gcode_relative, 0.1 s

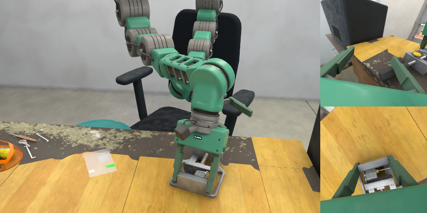R 658 -571 23, 13 -34 -93, -93 -36 0, 72. L 581 -301 56, 99 -6 -14, -9 -98 -16, 103. Base. Camera 1012 -986 496, -67 59 -45, 66 75 0

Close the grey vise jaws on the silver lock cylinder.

T1 G91 G1 X0.0 Y0.0 Z0.0 A0.0 B0.0 C0.0 S61.3
T2 G91 G1 X0.0 Y-1.1 Z-0.1 A0.0 B0.0 C0.0 S104.0
